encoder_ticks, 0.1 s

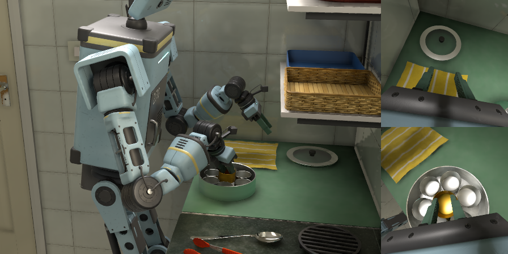R joints 25 28 -46 128 33 -82 2, 335 -51 67, 30 46 -84, 85 -53 1, 29. L joints 19 13 -12 124 5 -94 16, 467 235 127, 65 0 -76, -1 -100 -1, 50. Torso joints 515. Base. Camera 448 -1651 811, -14 93 -34, 99 15 0
2333,2365,1528,3501,2429,1115,2074,29,2269,2194,1917,3464,2109,984,2232,50,515,0,0,2048

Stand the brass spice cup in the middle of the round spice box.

2314,2370,1520,3475,2415,1154,2058,38,2269,2194,1917,3464,2108,984,2232,50,515,0,0,2048
